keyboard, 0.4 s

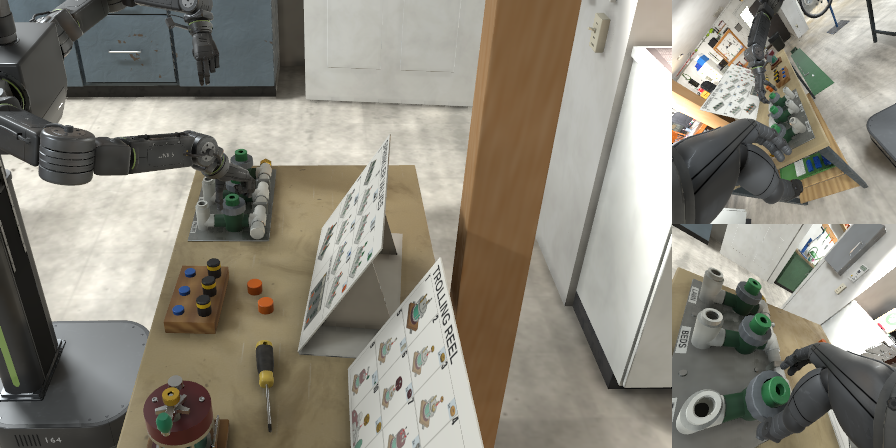R -233 911 1432, 0 100 0, 68 0 73, 69, tips 12 -2 104, 20 79 106, 5 80 105, -8 34 55, -18 33 50. L -357 792 1859, 1 100 0, -29 0 96, 31, tips 13 -17 105, 20 -61 105, 6 -61 105, -9 -34 55, -18 -32 50. Base. Camera 995, 0 56 83, 100 -1 0

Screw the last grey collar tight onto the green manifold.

R> d13 w6
